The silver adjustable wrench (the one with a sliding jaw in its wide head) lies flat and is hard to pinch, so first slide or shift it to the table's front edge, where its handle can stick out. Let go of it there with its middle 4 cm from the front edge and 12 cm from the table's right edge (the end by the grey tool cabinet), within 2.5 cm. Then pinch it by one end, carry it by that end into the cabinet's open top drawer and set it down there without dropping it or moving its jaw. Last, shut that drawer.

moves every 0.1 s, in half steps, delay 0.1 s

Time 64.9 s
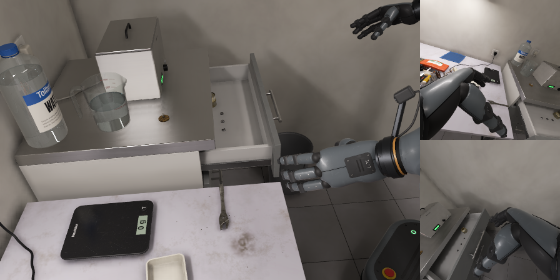C539 R608618505417553481489518598096t517487622i529606624m506607625r482607621e712612547 L538619374477561576594494533096t517513622i529394624m506393625r482393621e622662331

hold
L496504502502494497500
L489512507507486492500
L480520514511476488500
L475528520513466485500
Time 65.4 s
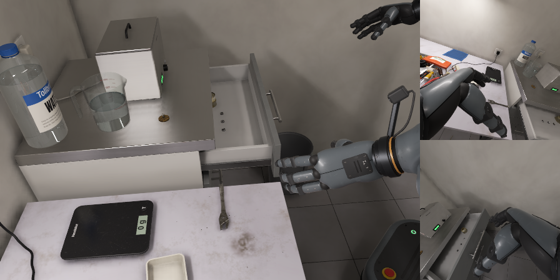C539 R608618505417553481489518598096t517487622i529606624m506607625r482607621e712612547 L537620375474559576591489540096t517513622i529394623m506393625r482393621e622662331

L468534523516458479500
L463538527520452477500
L462540529521450475500
L462540529521450475500
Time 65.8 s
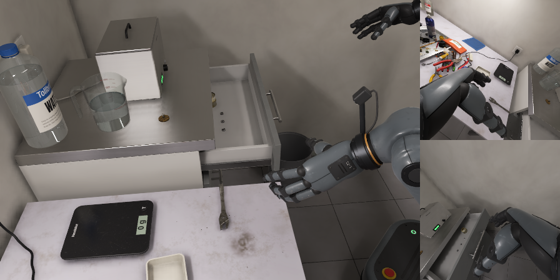C539 R608618505417553481489518598096t517487622i529606624m506607625r482607621e712612547 L529628381459554573571470563096t517513622i529394623m506393625r482393621e621660330

L461540528521450475500
L460540530522448474500e439474509
L460540530522450474500
L459540532521450475500
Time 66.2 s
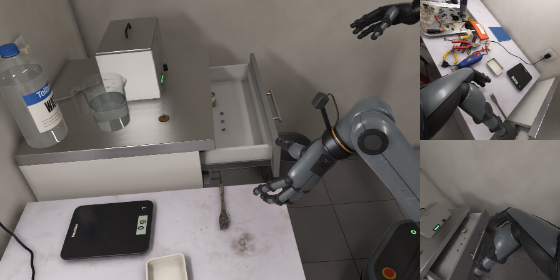C539 R608618505417553481489518598096t517487622i529606624m506607625r482607621e712612547 L520637387443553563537448577096t517513622i529394623m506393625r482393621e611655330

L461538531521450475500e437452512
L461538531521448475500e436438514
L459538532522448474500e441434514
L459538532522450474500e439436525
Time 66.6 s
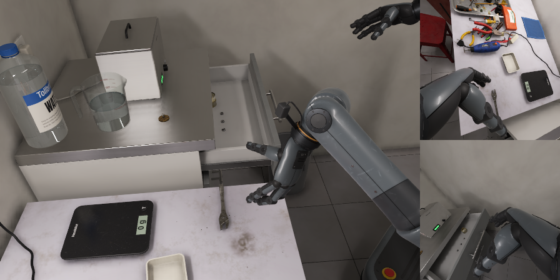C539 R608618505417553481489518598096t517487622i529606624m506607625r482607621e712612547 L511645393432556548496432574096t517513622i529394623m506393625r482393621e597645333

L460540533521450475500
L460540533521450475500
L458538533522452474500e447454543
L458538533522452474500e449462549
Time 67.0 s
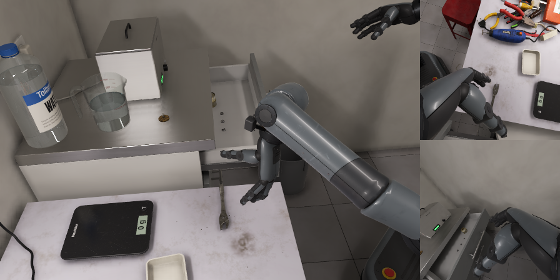C539 R608618505417553481489518598096t517487622i529606624m506607625r482607621e712612547 L502654399428563530458427554096t517513622i529394623m506393625r482393621e584635341

L460536530520452477500e452496555
L462534529519458479500
L471528527515466481500
L479520520511476488500
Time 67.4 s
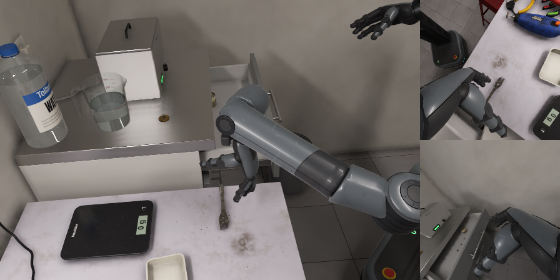C539 R608618505417553481489518598096t517487622i529606624m506607625r482607621e712612547 L493662404432572516432431524096t517513622i529394623m506393625r482393621e574632353

L488512514507484492500
hold
hold
hold
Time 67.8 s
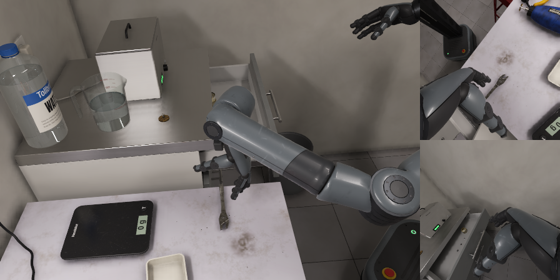C539 R608618505417553481489518598096t517487622i529606624m506607625r482607621e712612547 L491664406435575512427434514096t517513622i529394623m506393625r482393621e570634359

L498502499
L484510495
L466520494500498500500
L449530492
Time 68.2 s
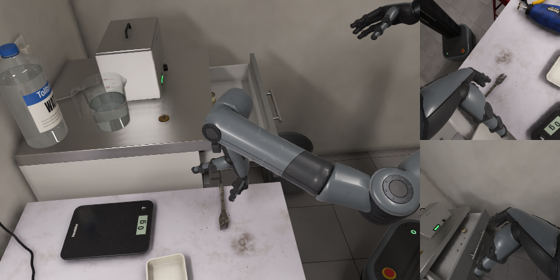C539 R608618505417553481489518598096t517487622i529606624m506607625r482607621e712612547 L489666405435575512427433514096t517513622i529394623m506393625r482393621e570634360

L441538489499498502500
L449538489499498502500
L463534492
L477532496
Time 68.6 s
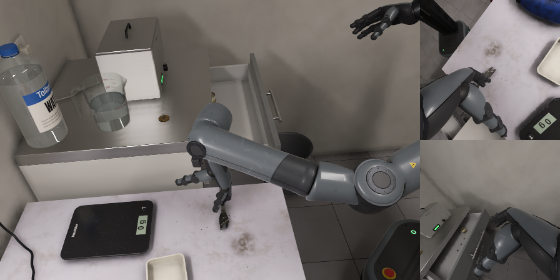C539 R608618505417553481489518598096t517487622i529606624m506607625r482607621e712612547 L478673403434575511426433513096t517513622i529394623m506393625r482393621e567636367

L488532497
L495530497502498501500
L498528499
L500518500500500500500
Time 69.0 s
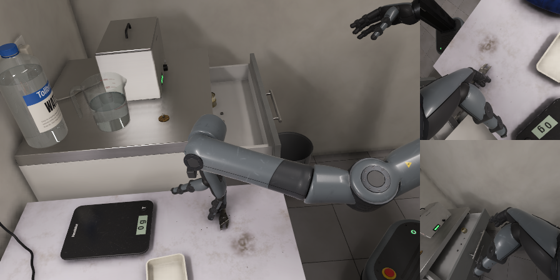C539 R608618505417553481489518598096t517487622i529606624m506607625r482607621e712612547 L475680403434574511427433512096t517513622i529394624m506394625r482393621e566637370

hold
Lm500497500
Li500498499m500496500
L500512500
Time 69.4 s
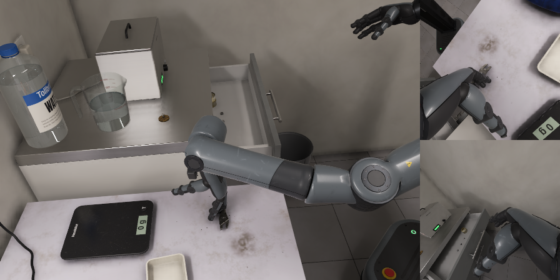C539 R608618505417553481489518598096t517487622i529606624m506607625r482607621e712612547 L475680403434575511426434512096t517513622i529396624m506396625r482393621e566638370

L514506496499496502500i500497499m500495499
L531502495499492502500m500494499
L550500497502494501500m500493499
L565500499502500501500i500496499m500493499
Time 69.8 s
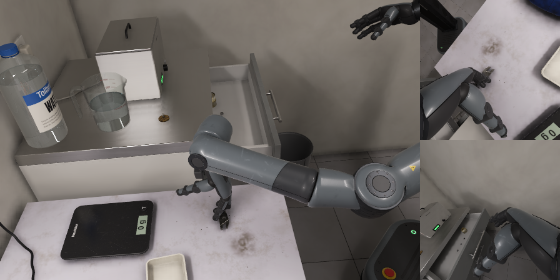C539 R608618505417553481489518598096t517487622i529606624m506607625r482607621e712612547 L480680402434574508426433510096t517513622i529394624m506395625r482393621e567638367

L570502503500510500500m500493498e535510444
L567502508500520500500i500499500m500493498
L558502512500530500500i500501500
L549502512500540500500i500501500
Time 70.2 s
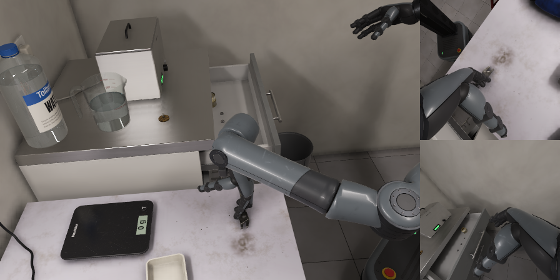C539 R608618505417553481489518598096t517487622i529606624m506607625r482607621e712612547 L494679404434574515428432517096t517513622i529393623m506393624r482393621e574639355

L541502512501546498500m500494499
L535502511501548498500
L532504509500548500500
L533504507500548500500
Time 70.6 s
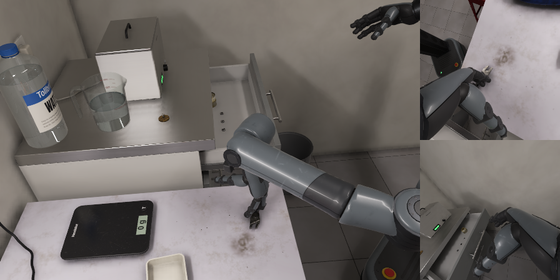C539 R608618505417553481489518598096t517487622i529606624m506607625r482607621e712612547 L502679407443574536437433539096t517513622i529394623m506392624r482393621e578638348

L531502506500548500500m500495499e518504480
L528502504500548500500
L529504503500548500500
L530504501500546500500
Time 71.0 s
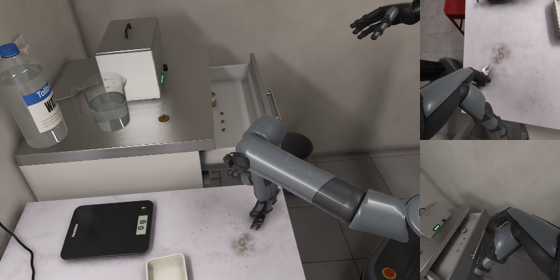C539 R608618505417553481489518598096t517487622i529606624m506607625r482607621e712612547 L509680409459574553455433558096t517513622i529394623m506392624r482394621e582638344

L526502499500542500500
R500500500 L522502499500538500500
L517504498500532500500
L513504498500524500500
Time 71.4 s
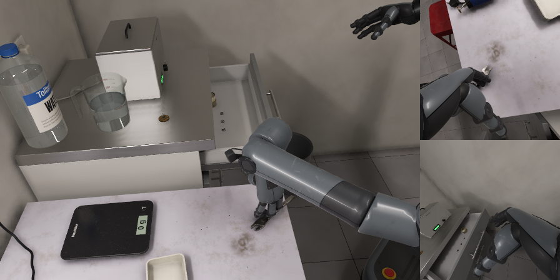C539 R608618505417553481489518598096t517487622i529606624m506607625r482607621e712612547 L514680409476574563473433569096t517513622i529394623m506392624r482393621e585637341

L508502498m500496500
L504502498500504500500
hold
Lm500496499
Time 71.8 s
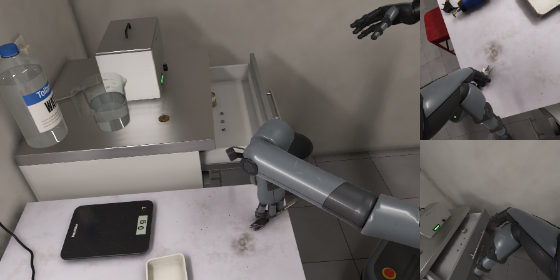C539 R608618505417553481489518598096t517487622i529606624m506607625r482607621e712612547 L515680409481574564479433571096t517513622i529394623m506393625r482394621e586636340

hold
L503504499500504500500
L505504499499506502500r500499500
L508502498499508502500
L510502499499512502500r500498499
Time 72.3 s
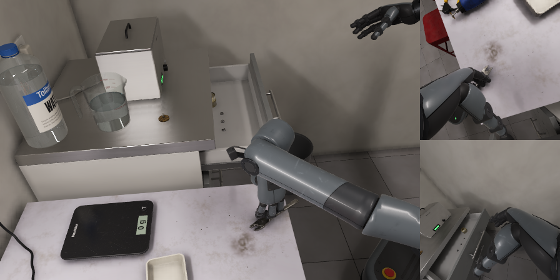C539 R608618505417553481489518598096t517487622i529606624m506607625r482607621e712612547 L516680409482574564482433572096t517513622i529394623m506393625r482394622e586636340

L510504499499512502500r500498499
L508504498499512502500m500497499r500498499
L508502498499510502500r500497499
L505502499499508502500
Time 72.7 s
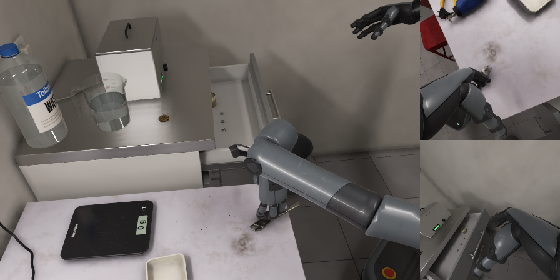C539 R608618505417553481489518598096t517487622i529606624m506607625r482607621e712612547 L518680409487575565489434574096t517513622i529394623m506392624r482394621e587636339

hold
L503504499
Lm500498500
Lm500499500r500497500
L503502499t500498501i499508502m500503501r500502500
L505488499t500492502i499513502m500509501r501508500
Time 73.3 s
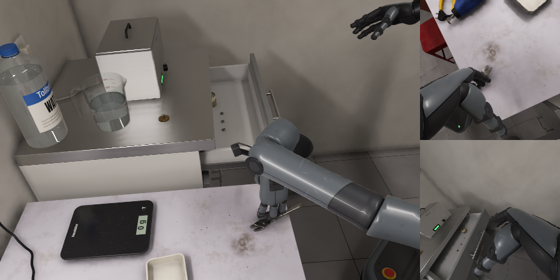C539 R608618505417553481489518598096t517487622i529606624m506607625r482607621e712612547 L518680409488575565491434575096t517513622i529394623m506392624r482394621e587636338

L513476498504496500500t500488502i499515501m500513500r501511500
L532482488508488502500t500487501i499511500m500511500r501511500
L555500476512480503500i499510500m500511500r501511500e563542463
L574510469517476503500i499511500m500512500r501511500e587558458
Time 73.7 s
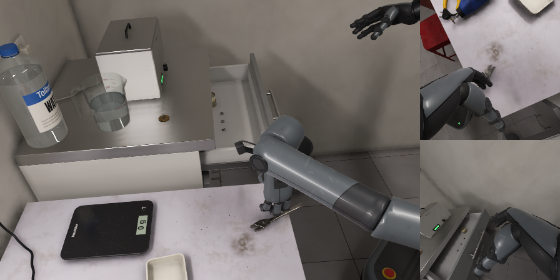C539 R608618506417553481489518598096t517487622i529606624m506607625r482607621e712612547 L522677408485573566488432572079t517502624i527410625m506404625r483405621e591637336

L584512463519474504500i499511500m500512500r501511500e607560458
L581516464520474505500t500497498i499511500m500512500r501511500
L574520469523474504500t500492500i499510500m500512500r501512500
L553530480527482506500t500489500i499506500m500512500r501512500
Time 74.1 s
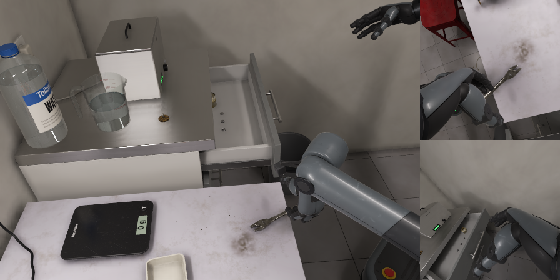C539 R608618505417553481489518598096t517487622i529606624m506607625r482607621e712612547 L538679400470563572478422559058t517496624i526424625m506419625r484419621e613649327

L528538491528490512500t500489500i500504500m500506500r500506500
L510542499529496514500t500490500m500504500r500504500
L501538505525500512500t500490500
L496532511520500509500t500495499i500504499m500503499
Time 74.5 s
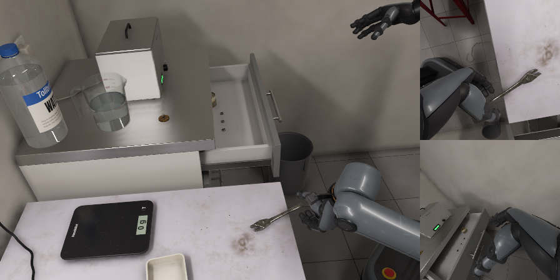C539 R608618505417553481489518598096t517487622i529606624m506607625r482607621e712612547 L545686398459544580480410540037t517483624i526431625m506429625r485430621e634660328

L491526516516500509500t500498500i500500499m500501500
L490518522512500507500t500498500i500499500
L490512522509500505500
L493506512
